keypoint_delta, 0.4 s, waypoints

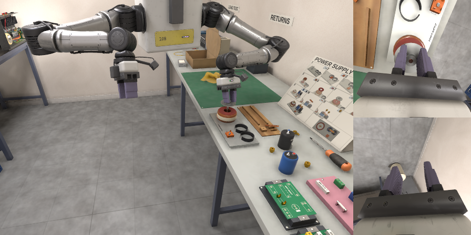R -161 319 672, 7 91 -40, 56 -37 -74, 46. L 244 460 913, 12 91 -39, -95 0 -31, 23. Base. Camera 1429, 0 52 85, 100 0 0

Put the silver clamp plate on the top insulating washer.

R500500500500500500500500500 L501525499507499503491499498
